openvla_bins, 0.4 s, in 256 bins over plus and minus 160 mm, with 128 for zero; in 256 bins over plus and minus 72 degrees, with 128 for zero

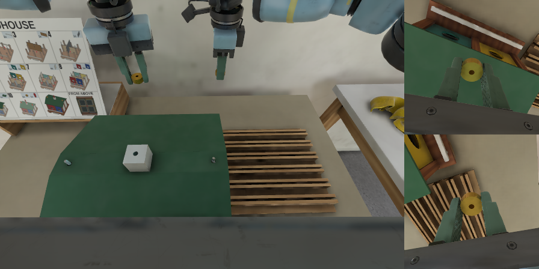R 51 -176 475, 0 57 82, 6 -82 57, 26. L -155 -137 407, 0 57 82, 98 -15 11, 26. Base. Head 0 56. Camera 1315, 0 -56 -83

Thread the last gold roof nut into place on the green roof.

128 128 128 128 128 128 1 128 128 128 128 128 128 0 93 149 128 128 128
